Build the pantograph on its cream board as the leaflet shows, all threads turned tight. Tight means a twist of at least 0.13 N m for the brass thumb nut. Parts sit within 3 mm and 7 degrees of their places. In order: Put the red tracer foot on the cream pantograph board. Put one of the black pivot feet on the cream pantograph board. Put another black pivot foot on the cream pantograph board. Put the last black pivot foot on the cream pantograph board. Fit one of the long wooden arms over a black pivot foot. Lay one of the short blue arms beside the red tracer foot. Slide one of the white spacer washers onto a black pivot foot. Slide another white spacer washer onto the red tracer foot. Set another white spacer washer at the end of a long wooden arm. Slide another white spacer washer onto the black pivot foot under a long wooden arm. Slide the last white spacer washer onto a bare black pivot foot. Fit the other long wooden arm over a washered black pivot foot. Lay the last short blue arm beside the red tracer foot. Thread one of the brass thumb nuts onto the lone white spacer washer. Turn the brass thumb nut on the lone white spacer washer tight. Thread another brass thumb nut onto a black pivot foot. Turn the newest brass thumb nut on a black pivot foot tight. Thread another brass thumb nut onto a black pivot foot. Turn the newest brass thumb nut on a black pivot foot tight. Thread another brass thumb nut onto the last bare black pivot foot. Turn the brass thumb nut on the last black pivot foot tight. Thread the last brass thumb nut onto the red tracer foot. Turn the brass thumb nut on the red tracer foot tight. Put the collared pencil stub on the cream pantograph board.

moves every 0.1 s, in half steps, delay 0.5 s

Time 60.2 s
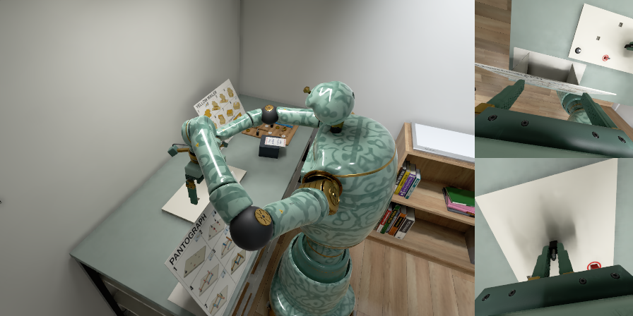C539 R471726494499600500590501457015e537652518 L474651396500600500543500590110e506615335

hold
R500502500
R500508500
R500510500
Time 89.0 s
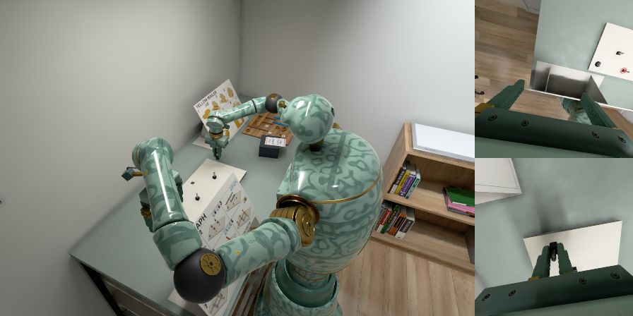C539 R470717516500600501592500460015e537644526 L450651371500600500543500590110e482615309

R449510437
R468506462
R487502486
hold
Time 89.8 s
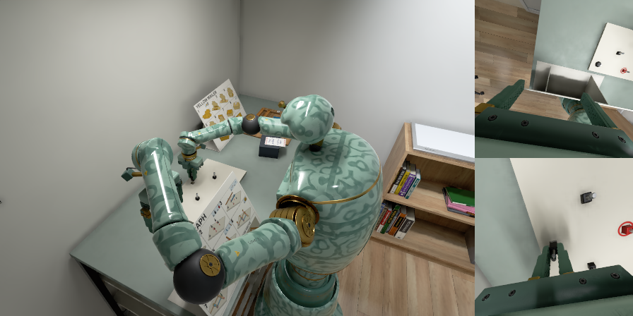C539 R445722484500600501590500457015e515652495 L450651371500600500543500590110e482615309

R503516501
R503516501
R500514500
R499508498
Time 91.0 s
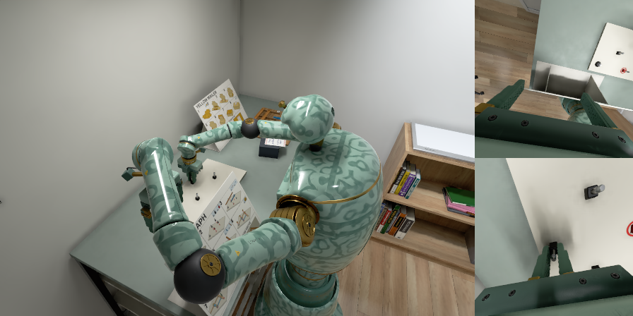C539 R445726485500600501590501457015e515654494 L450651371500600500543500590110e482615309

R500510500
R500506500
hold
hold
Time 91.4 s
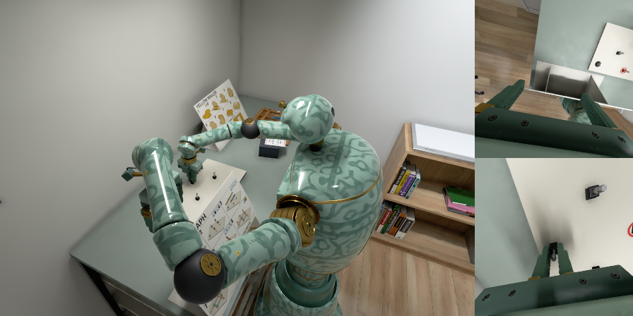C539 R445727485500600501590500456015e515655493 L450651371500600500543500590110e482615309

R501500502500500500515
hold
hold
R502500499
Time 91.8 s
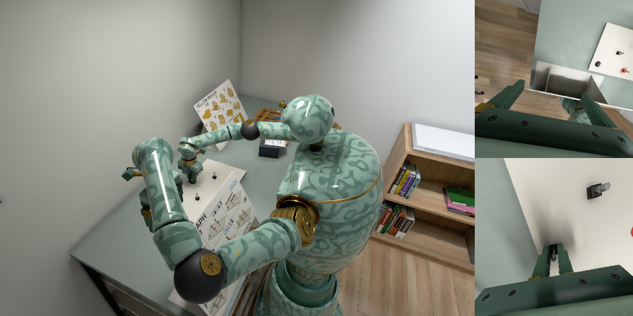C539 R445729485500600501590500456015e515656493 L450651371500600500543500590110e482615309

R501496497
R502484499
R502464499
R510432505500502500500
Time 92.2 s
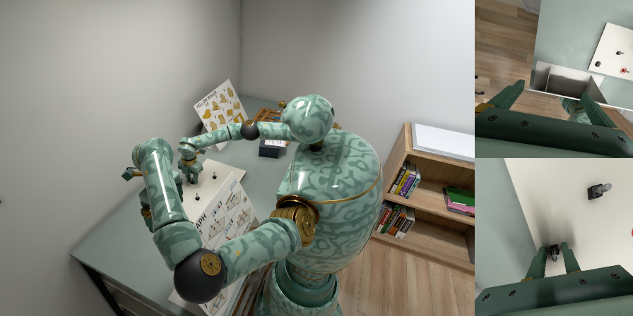C539 R445729485500600501590500456030e515656493 L450651371500600500543500590110e482615309

R520406510500504500500
R542392524500510500500
R563392536500514500500
R579394545500518500500
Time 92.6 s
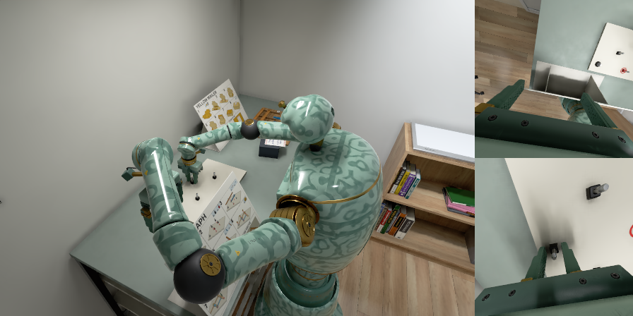C539 R445726485500600501590500456030e515654494 L450651371500600500543500590110e482615309

R588398546499520498500
R590402548497520499500
R588402548499520498500
R588404548499522498500
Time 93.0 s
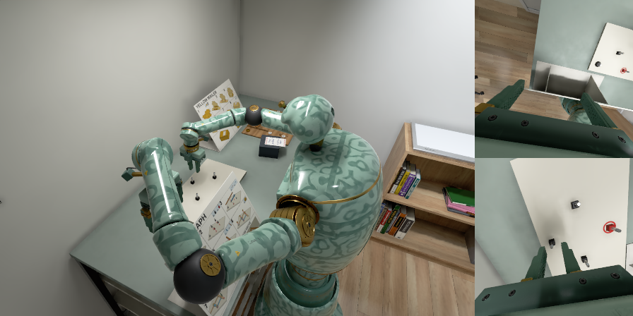C539 R452705489499600501587501451030e522640509 L450651371500600500543500590110e482615309

R588404546499522498500
R588402546499520498500
R582406544499518496500
R565426535499514498500
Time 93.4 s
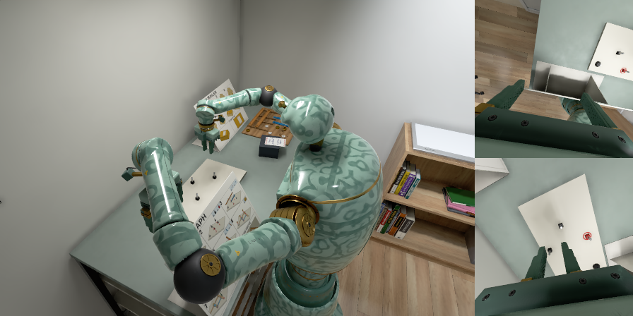C539 R470685499499600501579502439030e538627525 L450651371500600500543500590110e482615309

R542452524499510498500
R521476512
R508490504
hold
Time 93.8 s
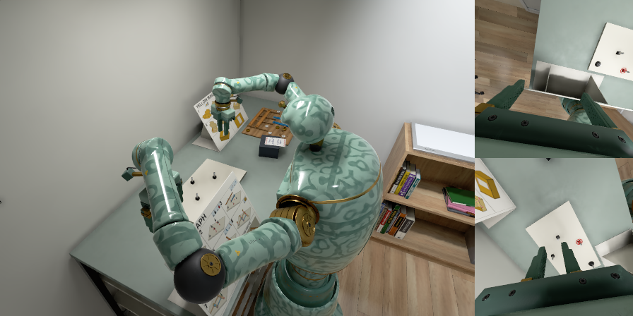C539 R487665509499600501569501428030e556617533 L450651371500600500543500590110e482615309

hold
hold
B500495500
B499487500
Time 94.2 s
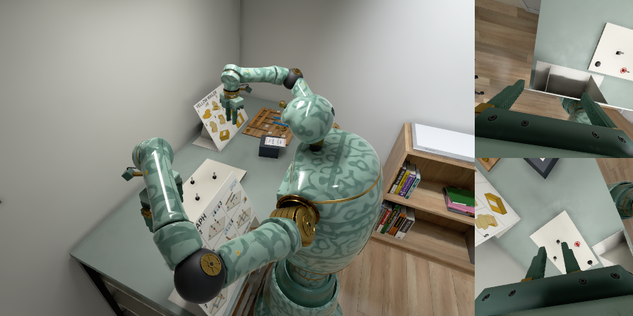C539 R493658512500600501566501425030e561614534 L450651371500600500543500590110e482615309

B498478499
B497469499
B497461499
B496454499
B496449498
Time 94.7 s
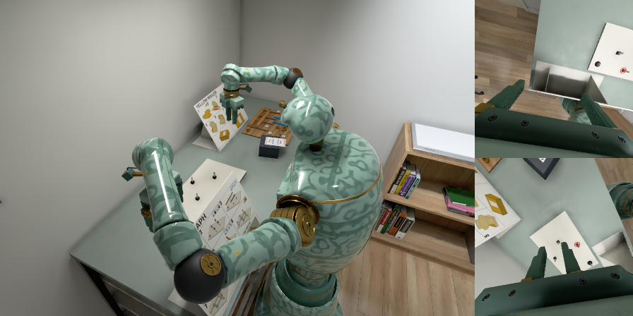C539 R493658514500600501566501425030e562614536 L451651372500600500543500590110e483615311

B496445498
B495442498
B495441498
B495441498
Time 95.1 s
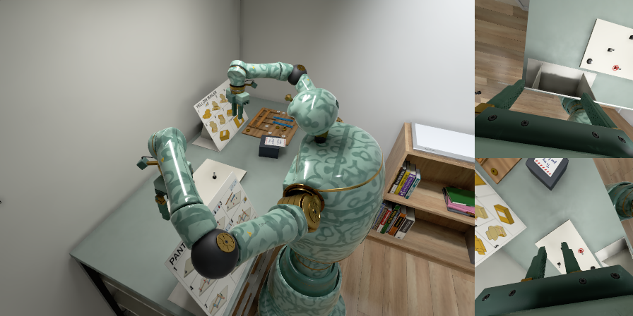C539 R502658528500600501566500425030e571614549 L459651386500600500544500590110e491615325

B495443498
B496446498
B496451499
B497458499
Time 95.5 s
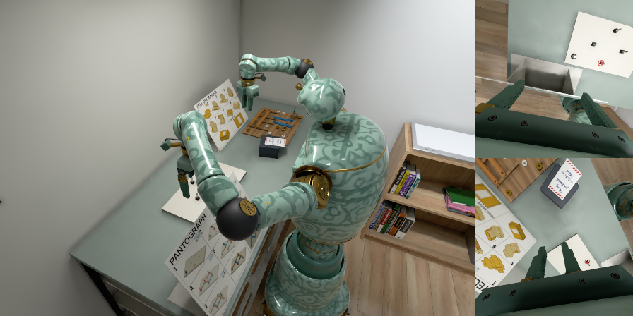C539 R515658549500600501565500424030e584614570 L471651408500600500544500590110e502615346

B497466499
B498473499
B498482499
B499492500
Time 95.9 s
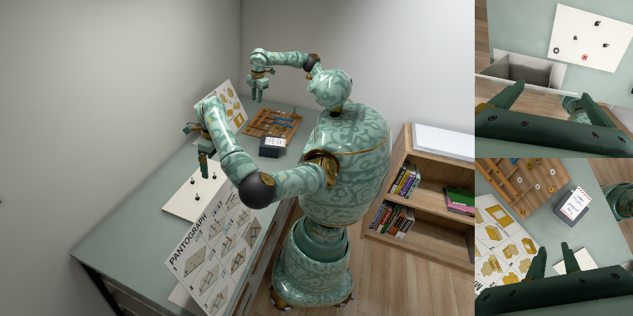C539 R527658569500600500565500424030e596614590 L483651429500600500545500590110e514615366

hold
hold
hold
hold
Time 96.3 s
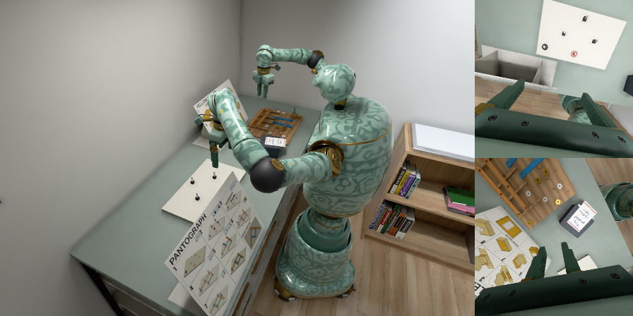C539 R534658580500600500565500424030e602614600 L489651439500600500545500589110e519615377

hold
hold
hold
hold
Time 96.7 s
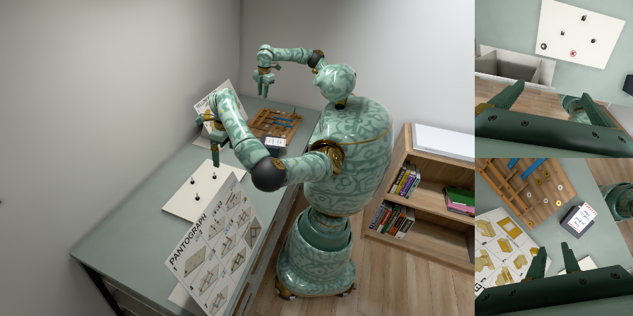C539 R533658580500600501565500424030e603614600 L489651439500600500545500589110e520615377

hold
R504512511500498500500
R506528530500494500500
R509552556500490500500
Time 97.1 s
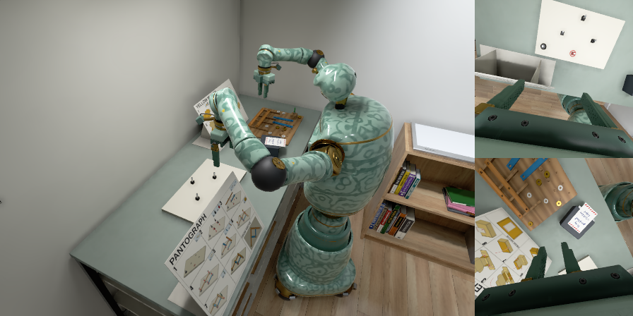C539 R534658580500600501565500424030e603614600 L489651439500600500545500589110e520615377

R514572576500486500500
R516586588500484500500
R517592589500482500500
R516594592501482502500
R516594592503484501500
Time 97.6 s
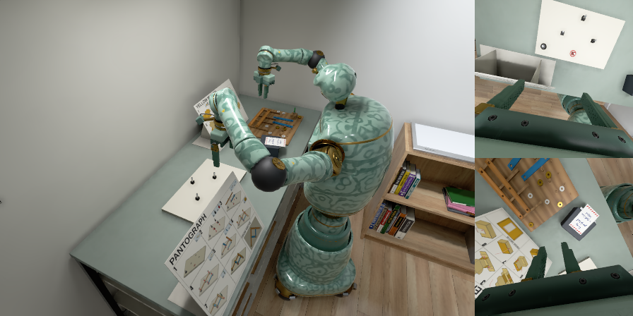C539 R534662584500600501567500426030e605618602 L489651439500600500545500589110e520615377

R518594591502484499500
R518594591500482500500
R516594592501482502500
R516594592503484501500
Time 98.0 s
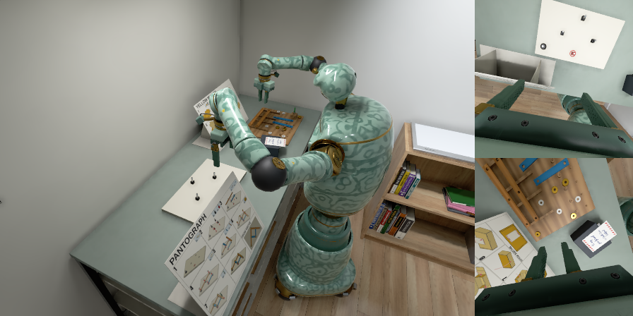C539 R538681602501600500576500435030e611628607 L489651439500600500545500589110e520615377

R515590590503484501500
R513582584501484502500
R510562564501488502500
R507538542503492501500
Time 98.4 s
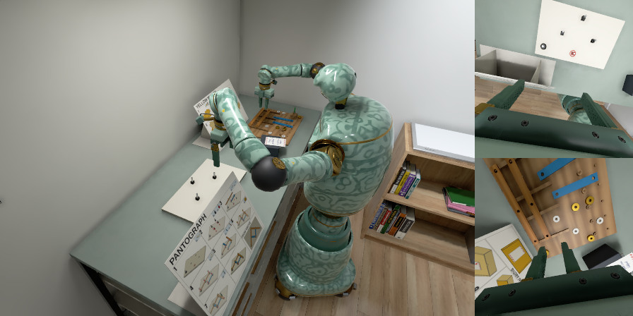C539 R541701621501600500583499445030e612637609 L489651439500600500545500589110e520615377

R501516521
hold
hold
hold
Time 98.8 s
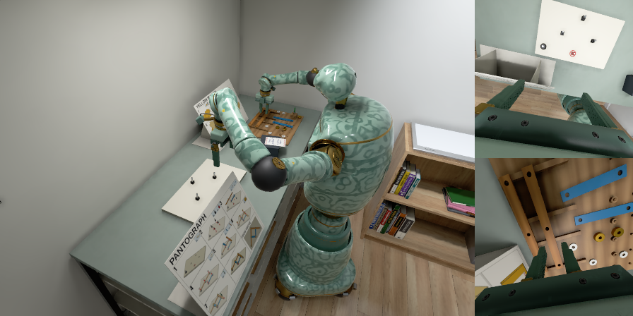C539 R545719639501600500589499455030e607646608 L489651439500600500545500589110e520615377

R499498498500500500500
hold
R501502497
R501508497
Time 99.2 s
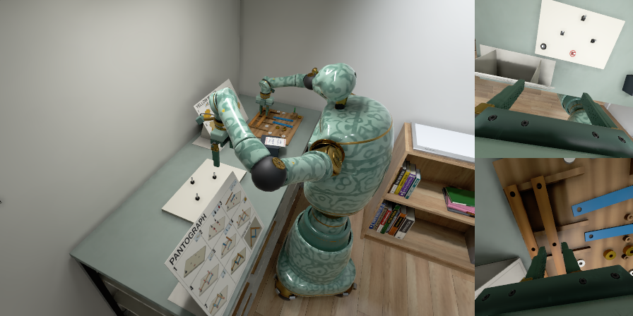C539 R546723643501600501590500457030e606648608 L489651439500600500545500589110e520615377

R501516497
R499526498
R499528498
R500522500
R503512501
R502504499
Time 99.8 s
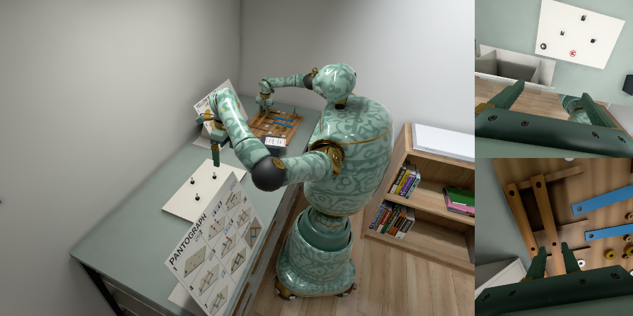C539 R545724643501600501590500457030e606649608 L489651439500600500545500589110e520615377

hold
hold
R502500499500500500470
hold
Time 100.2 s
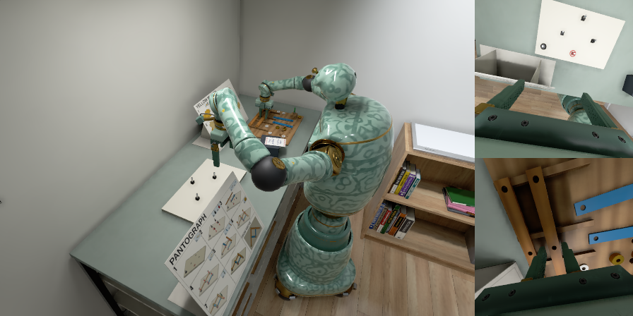C539 R545729643501600501590500457030e604651607 L489651439500600500545500589110e520615377

hold
hold
hold
hold
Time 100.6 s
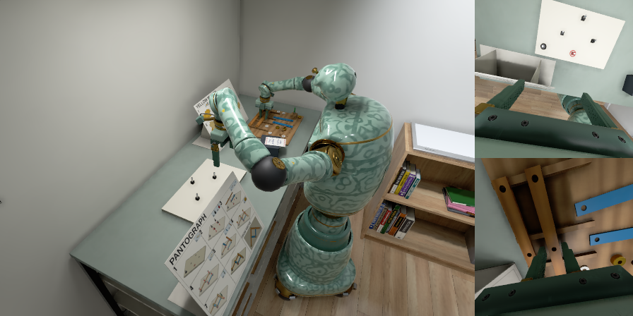C539 R545729643500600501590500457022e605651607 L489651439500600500545500589110e520615377

R501486497
R499468490500498500500
R494442470500496500500
R492422448500494500500
R490410429499492498500e527446505
R485408416497490499500e520446501
R483410411497488499500e510452499
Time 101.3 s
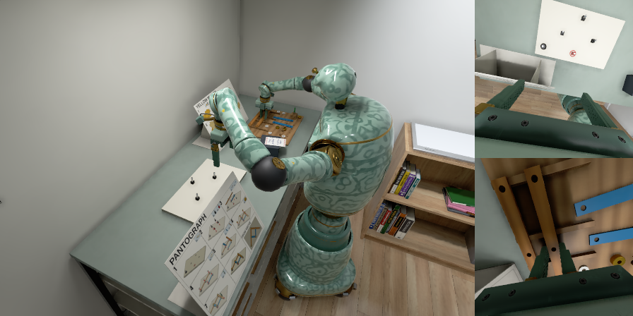C539 R545728642501600501590500457021e606649608 L489651439500600500545500589110e520615377

R485412412499490498500e505456496
R485408410500490500500e500454494
R485410410498490501500
R483410411497488499500
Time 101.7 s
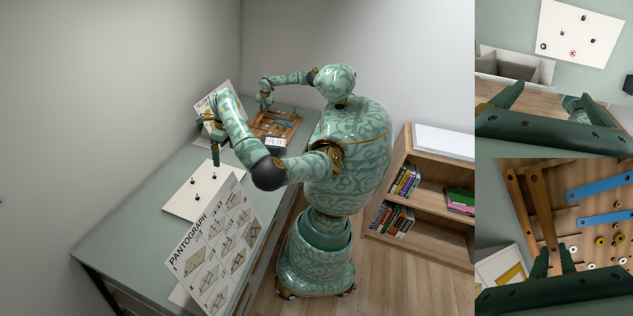C539 R543712631500600501592500462021e611639609 L489651439500600500545500589110e520615377

R483410411499488498500
R485410410500488500500
R485412410498490501500
R486414414497490499500
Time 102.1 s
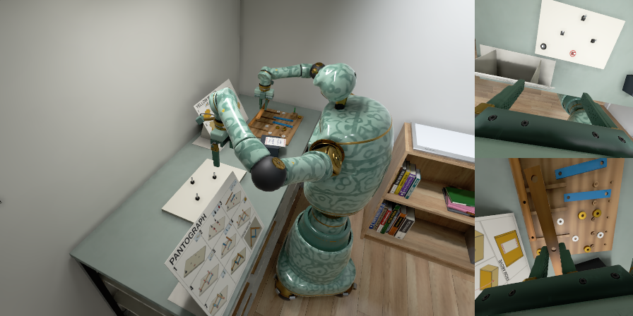C539 R540693613500600502595500469021e612630608 L489651439500600500545500589110e520615377

R486418420499490498500
R489436438
R492456460498496501500
R498478482
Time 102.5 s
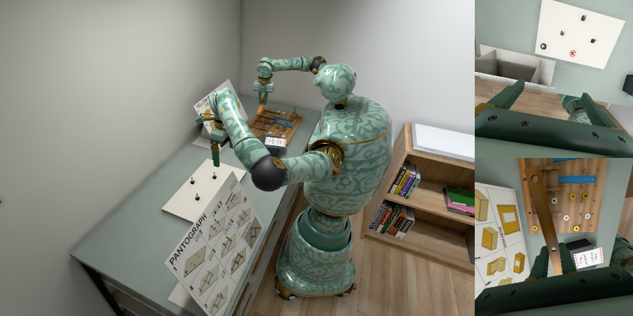C539 R536675594500600501597500476021e607621604 L489651439500600500545500589110e520615377

hold
hold
hold
hold
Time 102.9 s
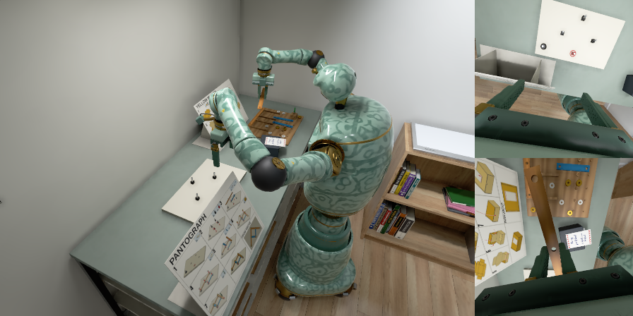C539 R533660579501600501598500481021e602613599 L489651439500600500545500589110e520615377

B500505500
B500512500
B500522501
B500530501
R499498496502500499500 B500538501
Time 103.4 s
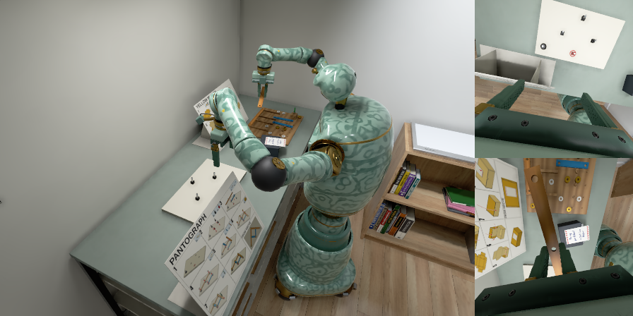C539 R533658578500600500598500482021e602613599 L489651439500600500545500589110e520615377

B500544501
B499551501
R501498496 B499555501
B499558502
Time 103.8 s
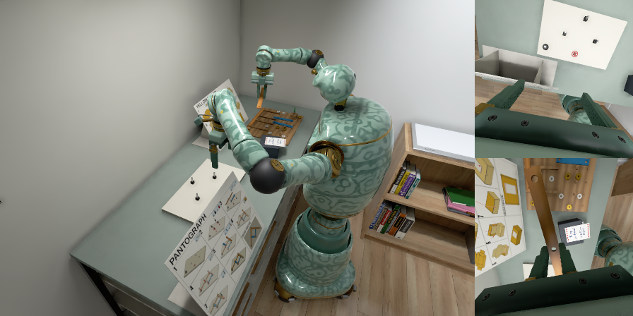C539 R530658573500600500598500483021e598613592 L486651434500600500545500590110e516615369

B500558502
B500558502
B500556501
B500554502
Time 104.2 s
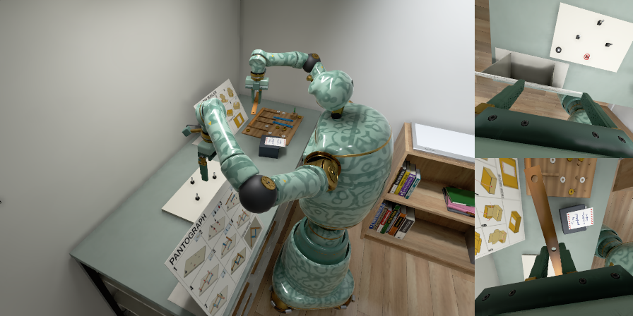C539 R521658555500600500599500483021e588613573 L478651416500600500544500590110e508615350

B500550502
B499543502
B499535501
B500527500
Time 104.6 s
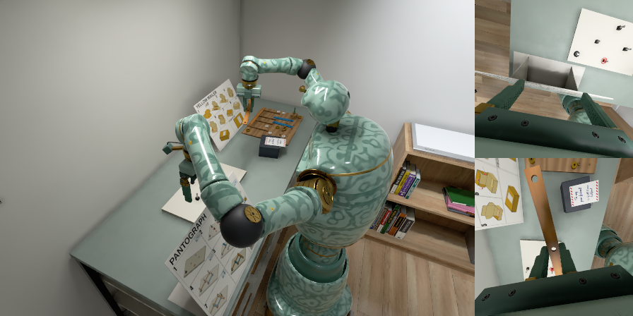C539 R510658532501600501599500483021e577613551 L467651393500600500544500590110e498615328

B500519500
B500510500
hold
hold
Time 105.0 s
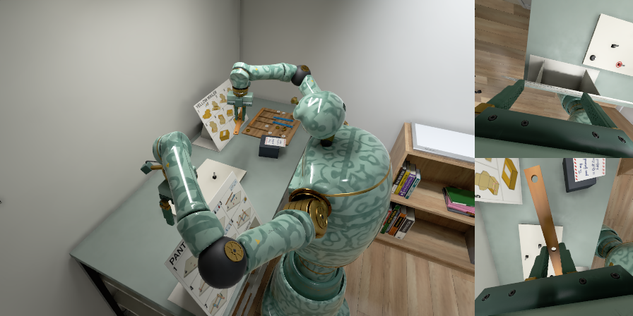C539 R501658513501600501599499484021e569613534 L459651374500600500543500590110e490615311

hold
hold
R499500496
R492510488500498500500
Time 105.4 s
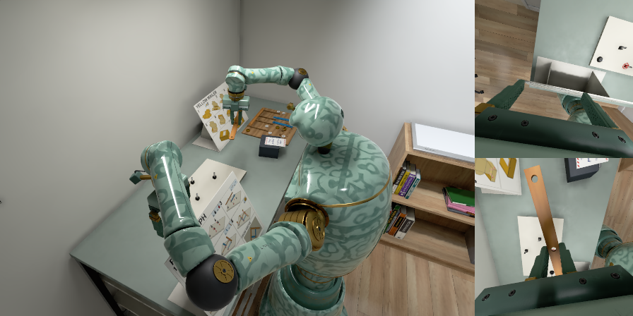C539 R498658507501600501599499484021e566613530 L456651368500600500543500590110e488615306

R481526477499494503500
R462548458499488503500
R446568440499482504500
R438580430499480504500
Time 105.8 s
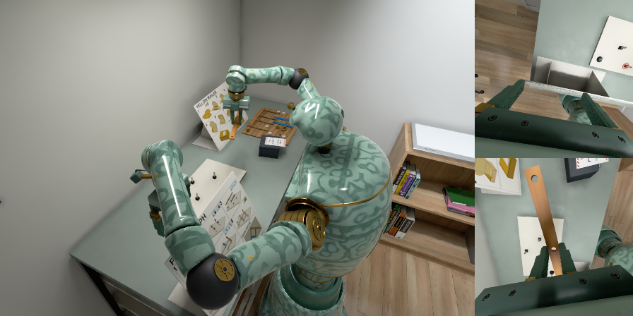C539 R498658508501600501599500484021e566613530 L456651368500600500543500590110e488615306

R437586426498480507500
R437586426498480507500
R435586427498478507500
R435588427500478506500
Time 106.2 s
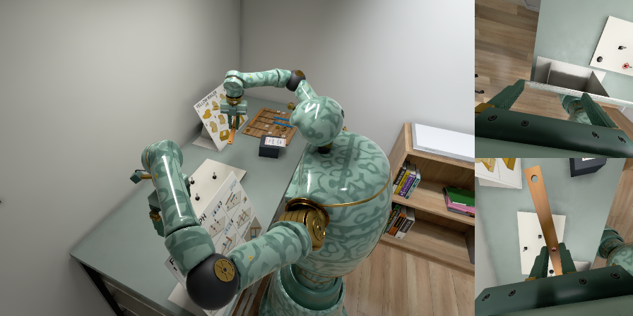C539 R493666501500600500599500490021e558617528 L456651368500600500543500590110e488615306

R435588427500480506500
R436586429500480506500
R435588427498480507500
R436584429498480507500
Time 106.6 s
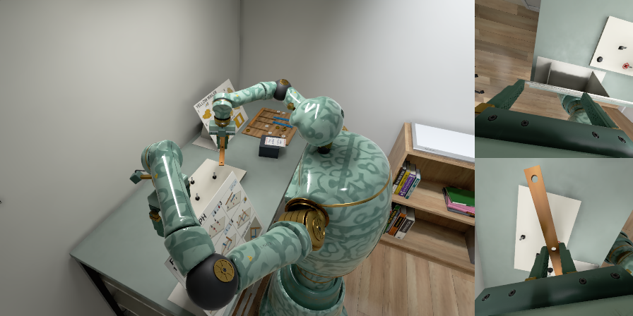C539 R479684486496600499600504505021e543627521 L456651368500600500543500590110e488615306

R439576434501480508500
R453556448502484506500
R469536466501490504500
R486516484
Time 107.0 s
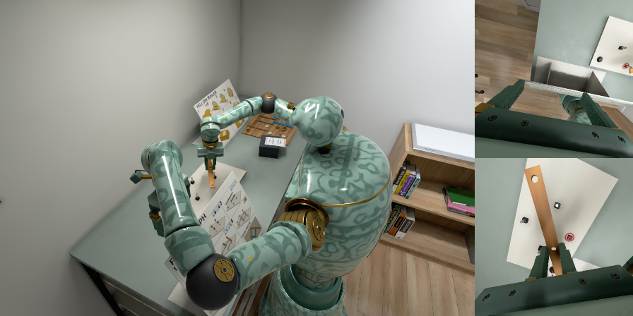C539 R466702471494600498598507520021e529639508 L456651368500600500543500590110e488615306

hold
hold
hold
hold
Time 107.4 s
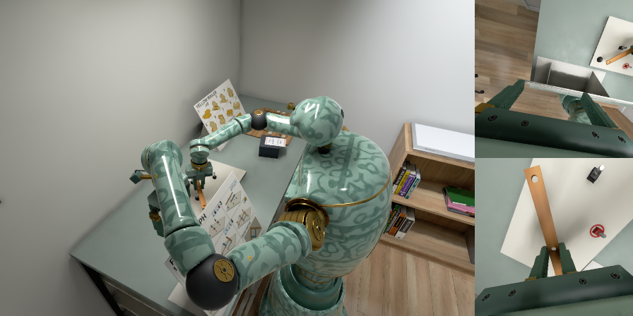C539 R455717458491600497594510532021e521648494 L456651368500600500543500590110e488615306

R503506501499500503500
R503512503
R503514501
R501512502
R502510499
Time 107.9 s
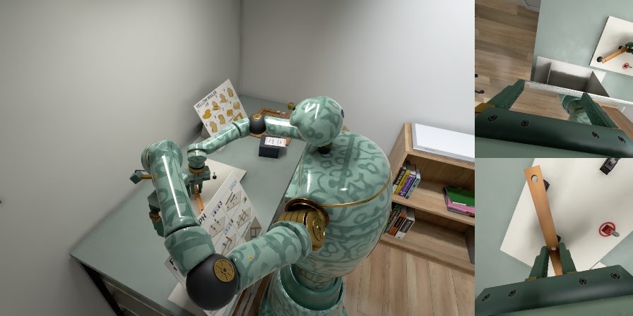C539 R454718457490599497594510533021e521648493 L456651368500600500543500590110e488615306

R503510501
R503510501
R503510501
R502508499
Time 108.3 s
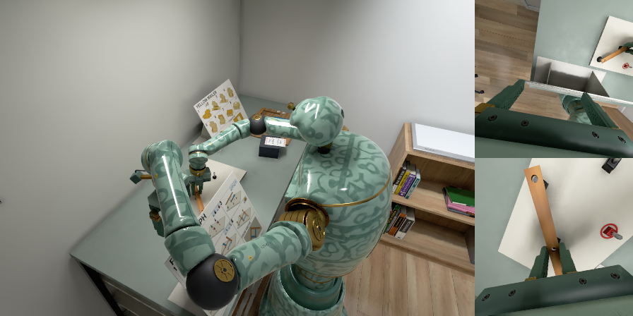C539 R454721457489599496594512533021e522650494 L456651368500600500543500590110e488615306

R502508499
R502506499
R502504499
hold
